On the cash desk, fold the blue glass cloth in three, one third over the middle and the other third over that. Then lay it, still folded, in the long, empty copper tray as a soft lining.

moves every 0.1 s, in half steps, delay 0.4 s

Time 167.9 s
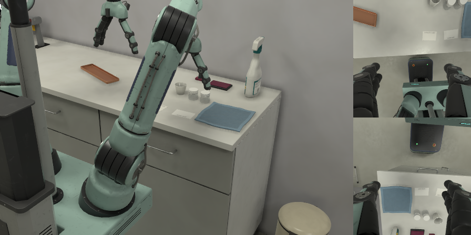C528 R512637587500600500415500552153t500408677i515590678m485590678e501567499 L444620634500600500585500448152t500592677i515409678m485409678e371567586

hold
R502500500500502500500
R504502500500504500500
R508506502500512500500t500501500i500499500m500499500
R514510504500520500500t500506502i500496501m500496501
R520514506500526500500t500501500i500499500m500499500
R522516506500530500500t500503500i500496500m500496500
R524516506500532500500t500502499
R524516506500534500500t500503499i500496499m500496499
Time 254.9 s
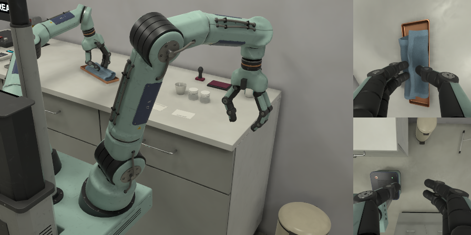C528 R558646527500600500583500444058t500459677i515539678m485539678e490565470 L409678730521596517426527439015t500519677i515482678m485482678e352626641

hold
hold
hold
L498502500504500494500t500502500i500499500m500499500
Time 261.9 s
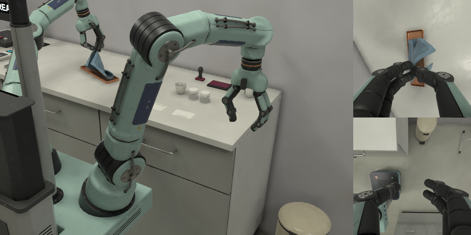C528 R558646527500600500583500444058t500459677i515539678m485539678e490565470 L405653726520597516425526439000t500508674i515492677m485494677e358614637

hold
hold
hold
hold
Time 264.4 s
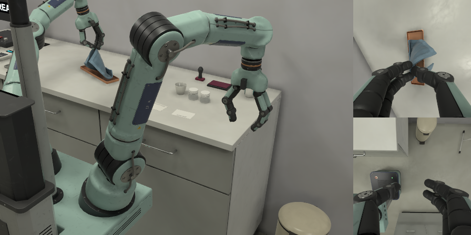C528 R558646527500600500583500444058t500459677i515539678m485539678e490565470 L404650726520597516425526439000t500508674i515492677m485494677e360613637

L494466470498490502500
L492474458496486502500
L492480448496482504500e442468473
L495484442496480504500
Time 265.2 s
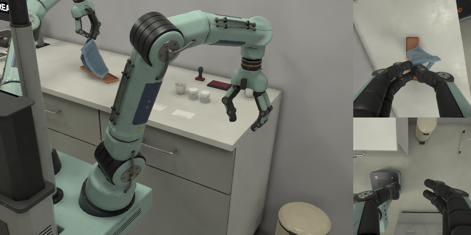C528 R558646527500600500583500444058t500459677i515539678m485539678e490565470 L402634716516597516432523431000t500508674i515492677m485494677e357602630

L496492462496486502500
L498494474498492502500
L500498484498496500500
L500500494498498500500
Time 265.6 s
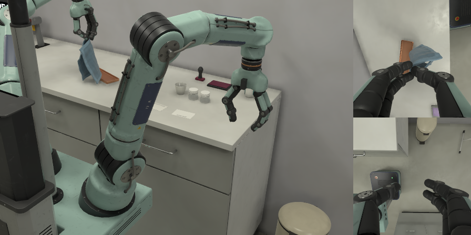C528 R558646526500600500583500444058t500459677i515539678m485539678e490565470 L401632703511598516442520421000t500508674i515492677m485494676e347595623

L498500498
hold
hold
hold
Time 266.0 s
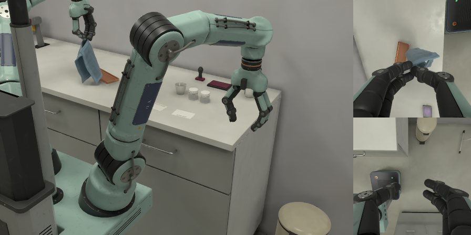C528 R558646526500600500583500444058t500459677i515539678m485539678e490565470 L400631697509598515447518417000t500508674i515492677m485494676e345592619

hold
hold
hold
hold
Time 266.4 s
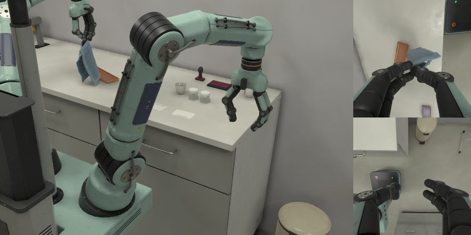C528 R558646526500600500583500444058t500459677i515539678m485539678e490565470 L400630697509598515448517416000t500508674i515492677m485494676e345592619

hold
hold
hold
hold
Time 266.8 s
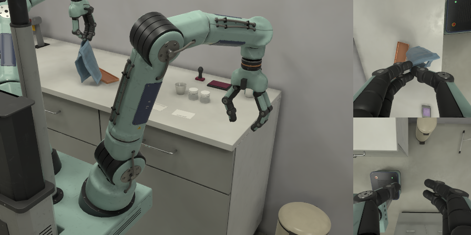C528 R558646527500600500583500444058t500459677i515539678m485539678e490565470 L400631697509598515448517416000t500508674i515492677m485494676e345592619

hold
hold
hold
hold
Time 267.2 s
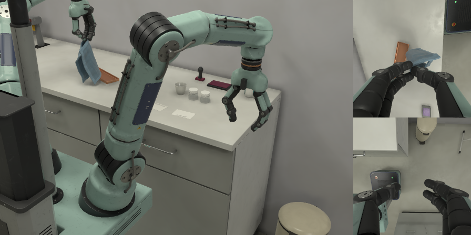C528 R558646527500600500583500444058t500459677i515539678m485539678e490565470 L400631697509598515448517417000t500508674i515492677m485494676e345592619

hold
hold
hold
hold
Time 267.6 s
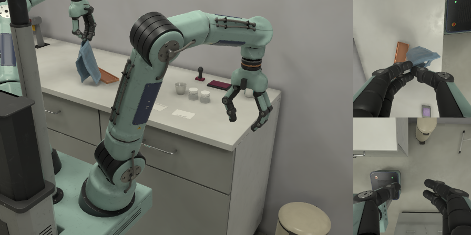C528 R558646527500600500583500444058t500459677i515539678m485539678e490565470 L400631697509598515448517417000t500508674i515492677m485494676e345592619

hold
hold
hold
hold
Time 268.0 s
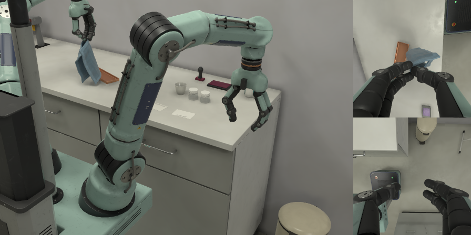C528 R558646527500600500583500444058t500459677i515539678m485539678e490565470 L400631697509598515448517417000t500508674i515492677m485494676e345592619

hold
hold
hold
hold
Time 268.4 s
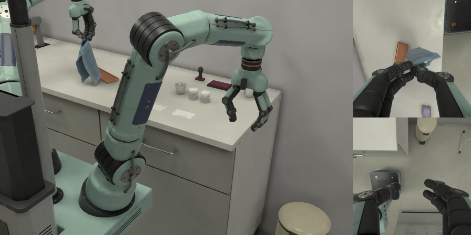C528 R558646527500600500583500444058t500459677i515539678m485539678e490565470 L400631697509598515448517417000t500508674i515492677m485494676e345592619

hold
hold
hold
hold
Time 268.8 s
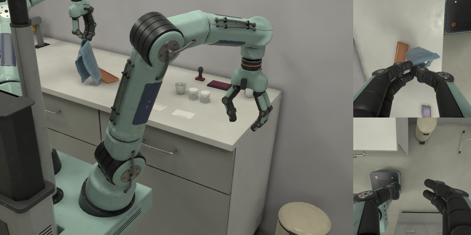C528 R558646527500600500583500444058t500459677i515539678m485539678e490565470 L400631697509598515448517417000t500508674i515492677m485494676e345592619

hold
hold
hold
hold
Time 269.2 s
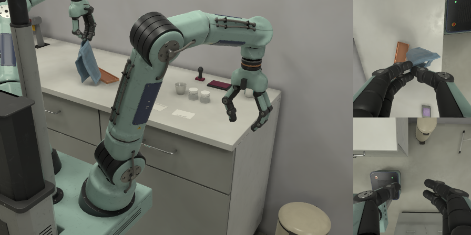C528 R558646527500600500583500444058t500459677i515539678m485539678e490565470 L400631697509598515448517417000t500508674i515492677m485494676e345592619

hold
L496500496
L490500492e484502496
L480498484
L470500478
L458500468
L450498462500498500500
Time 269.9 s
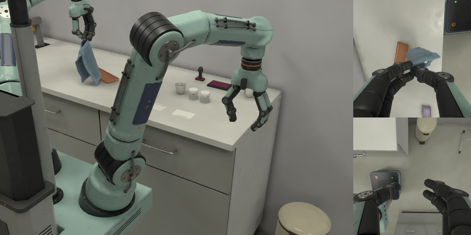C528 R558646527500600500583500444058t500459677i515539678m485539678e490565470 L400631697509599515448517417000t500508674i515492677m485494676e344592619

L444498458e448478450
L444500456e450476444
L442500455e465464430
L442498455e485452418
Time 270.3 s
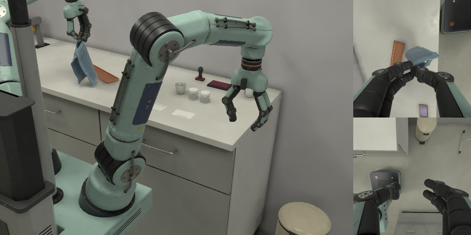C528 R558646527500600500583500444058t500459677i515539678m485539678e490565470 L394631692509598515448517417000t500508674i515492677m485494676e337590614

L448498460e503448416
L452498464e519448418
L456500468e537448420
L462500470e555450426
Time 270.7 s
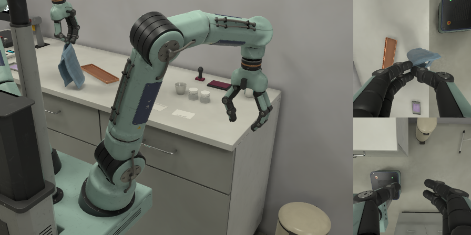C528 R558646527500600500583500444058t500459677i515539678m485539678e491565470 L382631683509598516449518416000t500508674i515492677m485494676e327584601

L466500472
L466500472e583458441
L460502468e582466447
L454502464e570474451
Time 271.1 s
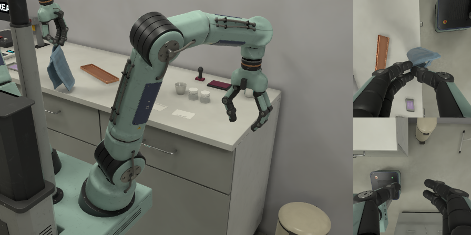C528 R558646527500600500583500444058t500459677i515539678m485539678e490565470 L372631675509598515448518416000t500508674i515492677m485494676e331573583

L454510466500498500500e544484460
L462520470
L474532476
L482542482
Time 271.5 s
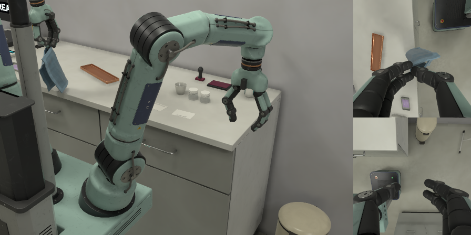C528 R558646527500600500583500444058t500459677i515539678m485539678e490565470 L364631669509598515448518416000t500508674i515492677m485494676e348564570

L490550488
L492552492
L498548496498500500500
L500544500
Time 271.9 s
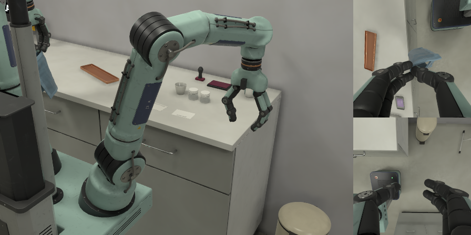C528 R558646527500600500583500444058t500459677i515539678m485539678e490565470 L356635662509598516449518416000t500508674i515492677m485494676e355561563

L506536510498500502500
L512526520
L520516530496500502500
L524508538496500502500
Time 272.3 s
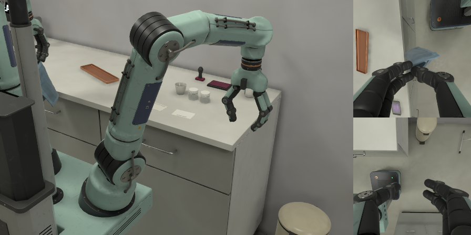C528 R558646527500600500583500444058t500459677i515539678m485539678e490565470 L355645660509598515449517416000t500508674i515492677m485494676e355561563

L526504542496500504500
L526500542496500504500
L528500544496500502500
L530502548496500502500
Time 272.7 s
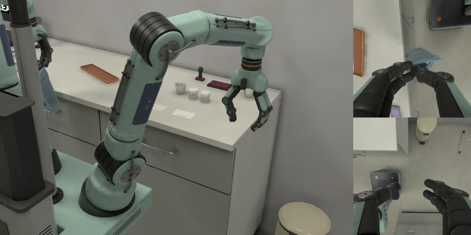C528 R558646526500600500583500444058t500459677i515539678m485539678e490565470 L357651664508599513449515415000t500508674i515492677m485494676e348563569

L530506548494500504500e463558588
L530508546494500504500e481554584
L530510546496500504500e503544572
L528512546496500504500e517538566
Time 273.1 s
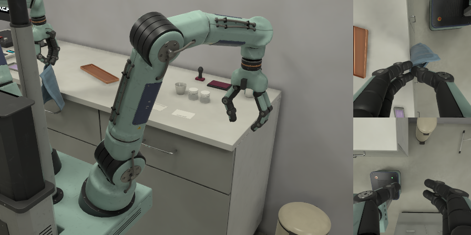C528 R558646526500600500583500444058t500459677i515539678m485539678e490565470 L362652673506599509449511415000t500508674i515492677m485494676e331572583

L530514544496500504500
L528516544496500504500
L528516544496500504500
L526518542496500504500
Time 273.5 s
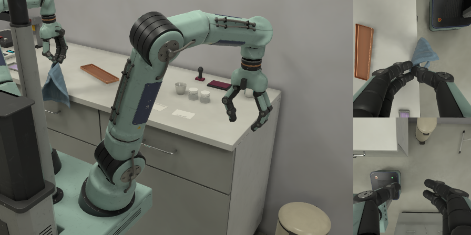C528 R558646527500600500583500444058t500459677i515539678m485539678e490565470 L368653683503600505448506415000t500508674i515492677m485494676e327583600

L526524538496500504500
L524528536496500502500
L522528534496500502500
L520530534496500504500
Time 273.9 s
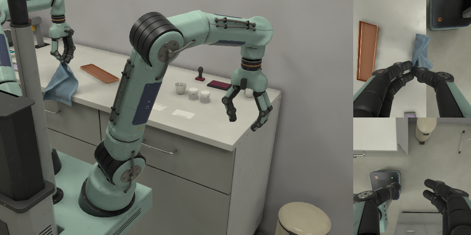C528 R558646527500600500583500444058t500459677i515539678m485539678e490565470 L374657693501600501448501414000t500508674i515492677m485494676e333591613

L522532534
L522532532498500502500
L518530528496500502500
L516532528496500504500
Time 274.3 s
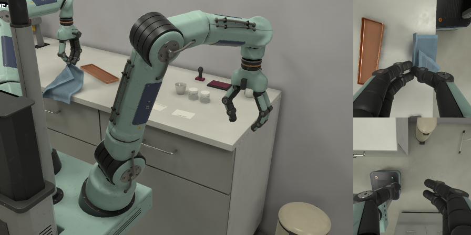C528 R558646527500600500583500444058t500459677i515539678m485539678e490565470 L379662700499600497448497414000t500508674i515492677m485494676e340599623

L516532526496500504500
L514532524496500504500
L512532520
L514532520498500502500
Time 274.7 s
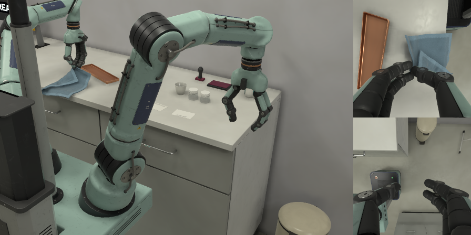C528 R558646527500600500583500444058t500459677i515539678m485539678e490565470 L383669707497600494449493415000t500508674i515492677m485495676e348606631

L512526518496500502500
L512522514
L506516510498500502500
L502510506
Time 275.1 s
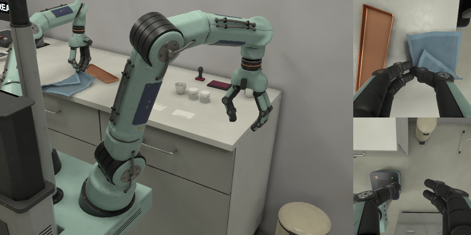C528 R558646527500600500583500444058t500459677i515539678m485539678e490565470 L386676712494599491449489415000t500508674i515492677m485495676e356613637

L502506504
hold
hold
hold
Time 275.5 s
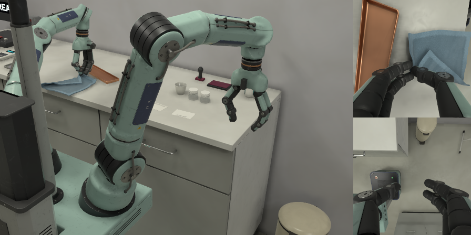C528 R558646527500600500583500444058t500459677i515539678m485539678e490565470 L388680715493599488449487415000t500508674i515492677m485495676e362619640

L500500500
L500502500
L500504500500502500500t500493497i500506497m500504498
L500504502t500500501i500500499m500498500
L502502502t500507502i500493501m500491502
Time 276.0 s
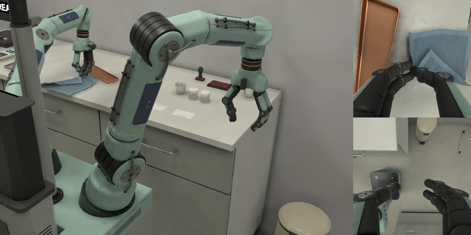C528 R558646527500600500583500444058t500459677i515539678m485539678e490565470 L388681716493599488449486415000t500508674i515492677m485495676e363620641

L502500502t500506502i500495501m500493502
L502496502t500510502i500492502m500491502
L502492504502500500500t500504501i500497501m500497501
L502484502504500498500t500505500i500496500m500495500
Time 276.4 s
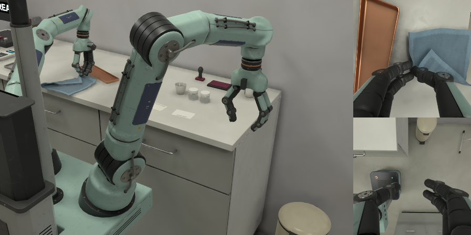C528 R558646527500600500583500444058t500459677i515539678m485539678e490565470 L388682716493599488448486416000t500509675i515491677m485493676e363621641

L502476500506500496500t500501500i500499500m500499500e480486494
L500470494508502498500t500504500i500496500m500495500
L502472486510506500500i500496500
L506480474512512502500t500503500
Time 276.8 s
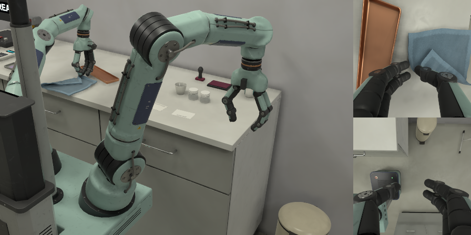C528 R558646527500600500583500444058t500459677i515539678m485539678e490565470 L389681717493599489448487415010t500517677i515485678m485485679e364621641

L508490464514516506500
L510496456514518508500
L512496450516520510500
L512496446516522512500
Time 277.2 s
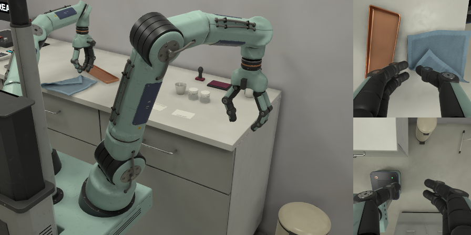C528 R558646527500600500583500444058t500459677i515539678m485539678e490565470 L389675715494600496446493416017t500521677i515481678m485481678e359615638

L513498440516524512500e464456460
L513500440516524512500
L512500444516522510500
L512498450514520510500
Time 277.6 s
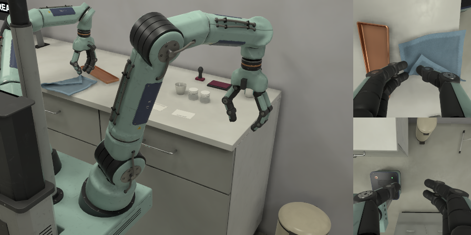C528 R558646527500600500583500444058t500459677i515539678m485539678e490565470 L392674706487599508435498424019t500522677i515480678m485480679e348605630

L508500464508514508500
L504500480504508504500
L502500492
hold
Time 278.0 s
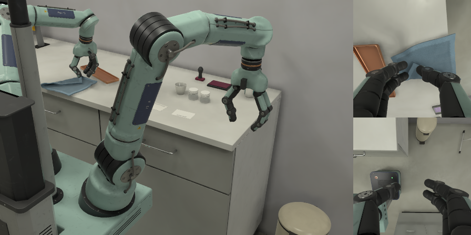C528 R558646527500600500583500444058t500459677i515539678m485539678e490565470 L394674694481595523423500436019t500522677i515480678m485480679e342595621

L500500500500500500500
hold
hold
L498502502494506498500
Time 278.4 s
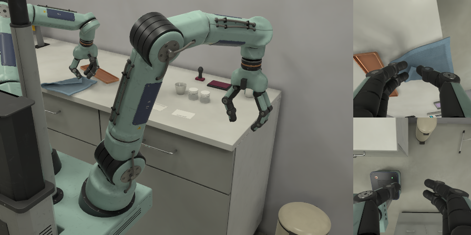C528 R558646527500600500583500444058t500459677i515539678m485539678e490565470 L395674690479594527420500440019t500522677i515480678m485480679e341591617

L496504504488512494500
L492510508480522490500
L490516510472532486500t500499500i500501500m500501500
L490520512466536484500e476544530
L490520512468534484500
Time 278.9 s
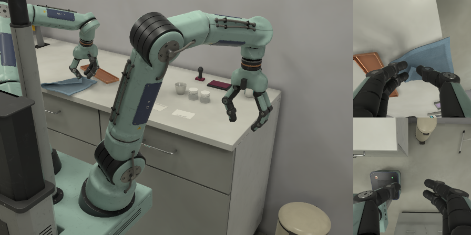C528 R558646526500600500583500444058t500459677i515539678m485539678e490565470 L395674690480594526419499442019t500522677i515480678m485480679e341592617

L492524508478524488500
L496524504488514494500
L498524502494506498500
L498522504
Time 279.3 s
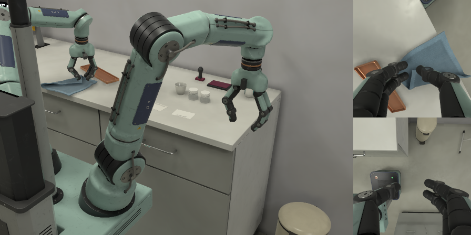C528 R558646526500600500583500444058t500459677i515539678m485539678e490565470 L394677692491599514410498457019t500521677i515480678m485480679e337597621

L496516506
L494510508
L490504514
L486502518
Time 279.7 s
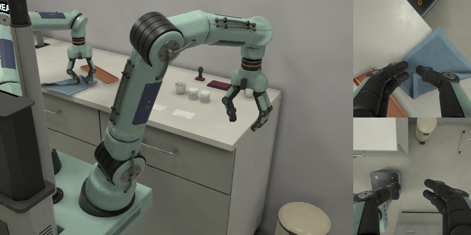C528 R558646526500600500583500444058t500459677i515539678m485539678e490565470 L393682693500600500404500471017t500521677i515481678m485481678e336603625

L486500520
L486500518
L486500520
L486500520
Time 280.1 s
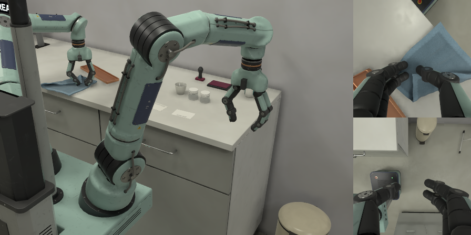C528 R558646526500600500583500444058t500459677i515539678m485539678e490565470 L391685695500600500404500472017t500521677i515481678m485481678e335605626

L486500522
L486500522
L486500520e500514508
L486500518
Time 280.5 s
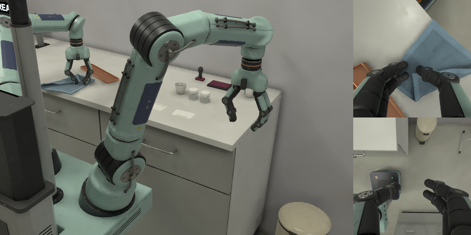C528 R558646527500600500583500444058t500459677i515539678m485539678e490565470 L388685699500600500404500471017t500521677i515481678m485481678e336606627

L488500514
L494498510
L498500504
hold
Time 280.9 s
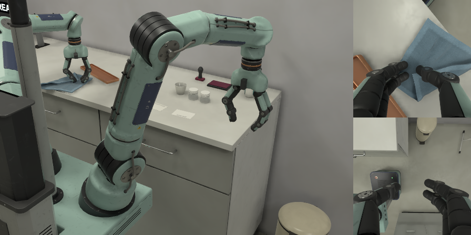C528 R558646527500600500583500444058t500459677i515539678m485539678e490565470 L385685703500600500404500471017t500521677i515481678m485481678e337608629

hold
hold
L500494500
L500488500
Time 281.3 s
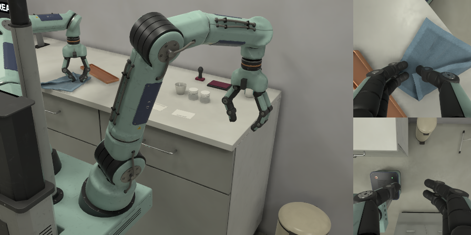C528 R558646527500600500583500444058t500459677i515539678m485539678e490565470 L383685705500600500404500471017t500521677i515481678m485481678e337610630

L500478500
L500472500500494500500t500499500i500501500
L502472498502476500500
L504480498502456500500t500498500i500502500m500502500
L504488498502436500500t500498499m500503499e512476488
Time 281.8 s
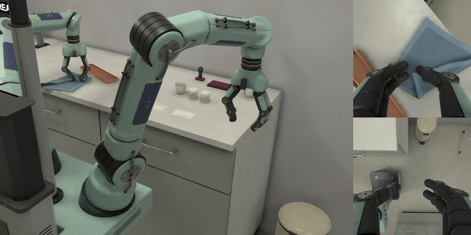C528 R558646527500600500583500444058t500459677i515539678m485539678e490565470 L383683705500600500404500471017t500521677i515481678m485481678e337609630

L506494498504424500500t500499500m500502500e524460480
L506496496504418500500i500501500e534452474
L506496496504416498500e542454474
L506496498504414498500e544458476
